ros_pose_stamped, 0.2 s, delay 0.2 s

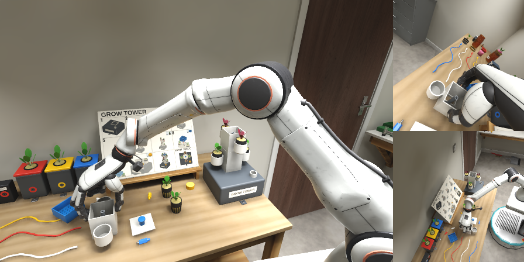R 439 595 91, 0 1 -100, -19 98 1, 71, tips 22 21 177, 33 113 178, 9 113 178, -14 57 90, -30 56 81. Base. Camera -140 394 616, 90 -17 -39, -17 -98 3
pose: {position: {x: 0.4392, y: 0.5949, z: 0.0906}, orientation: {x: -0.096, y: 0.995, z: 0.004, w: 0.002}}
gripper: {position: 0.0705}
thumb: {thumb_x: 0.0217, thumb_y: 0.0213, thumb_z: 0.1766}
index: {index_x: 0.0332, index_y: 0.1132, index_z: 0.1781}
middle: {middle_x: 0.0087, middle_y: 0.1130, middle_z: 0.1779}
ring: {ring_x: -0.0136, ring_y: 0.0570, ring_z: 0.0896}
little: {little_x: -0.0299, little_y: 0.0558, little_z: 0.0808}
base: {forward: 0.0000, left: 0.0000, turn_left: 0.000}

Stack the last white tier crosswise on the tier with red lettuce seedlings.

pose: {position: {x: 0.4428, y: 0.5890, z: 0.1327}, orientation: {x: -0.083, y: 0.997, z: 0.003, w: 0.001}}
gripper: {position: 0.0553}
thumb: {thumb_x: 0.0225, thumb_y: 0.0468, thumb_z: 0.1727}
index: {index_x: 0.0322, index_y: 0.0982, index_z: 0.1764}
middle: {middle_x: 0.0087, middle_y: 0.0980, middle_z: 0.1749}
ring: {ring_x: -0.0137, ring_y: 0.0581, ring_z: 0.0829}
little: {little_x: -0.0297, little_y: 0.0577, little_z: 0.0754}
base: {forward: -0.0001, left: -0.0001, turn_left: 0.000}
